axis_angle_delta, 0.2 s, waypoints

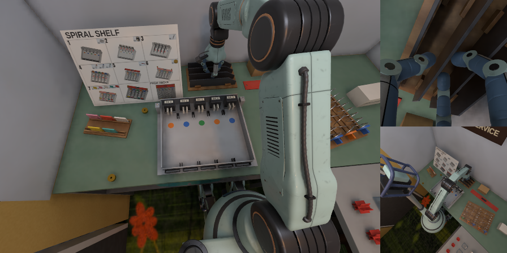R 575 49 54, -4 0 -100, 100 0 -4, 24, tips 0 -20 146, 17 10 147, -17 10 147. Base. Camera 40 205 602, 42 -4 -90, -9 -100 0

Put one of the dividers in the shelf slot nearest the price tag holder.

position: 0.0 0.0 0.0; rotation: -0.59 0.43 -0.68 0.8; gripper: 1.2; thumb: 0.0 0.6 0.0; index: -0.5 -0.3 0.0; middle: 0.4 -0.3 0.0
base: 0.0 0.0 0.0
